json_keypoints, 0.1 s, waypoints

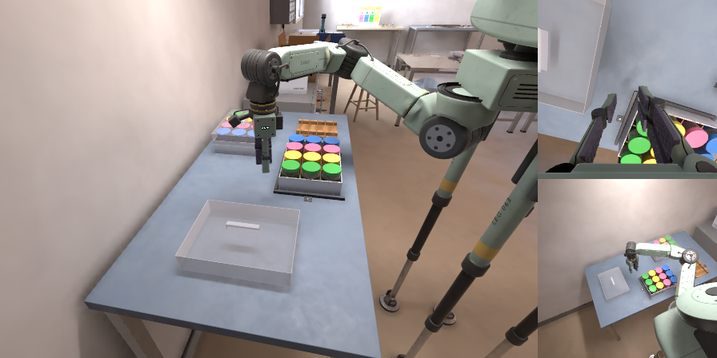R 688 86 129, 0 0 -100, 33 -94 0, 34. Base. Camera 546 680 506, 18 -80 -58, -98 -21 -1
{"arm": {"points": [688.9, 85.9, 249.3, 679.4, 111.2, 129.3, 697.4, 60.0, 129.3]}, "base": [0.0, 0.0, 0.000]}

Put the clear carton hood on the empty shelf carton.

{"arm": {"points": [705.0, 162.9, 248.5, 699.9, 189.7, 128.5, 711.0, 136.7, 128.5]}, "base": [-0.6, -0.9, 0.000]}
